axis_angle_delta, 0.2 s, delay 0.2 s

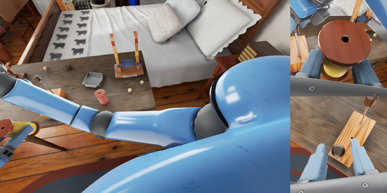R 618 263 198, 55 21 -81, 34 -94 -1, 42. L 433 268 244, 68 -68 -26, -71 -71 0, 48. Base. Camera 91 -35 668, 47 -27 -84, -50 -86 0

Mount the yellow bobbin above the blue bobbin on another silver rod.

right position: 0.0 0.0 0.0; rotation: 0.34 -0.70 0.62 0.1; gripper: 0.0
left position: 0.0 0.0 0.0; gripper: 3.8
base: 0.0 0.0 0.0
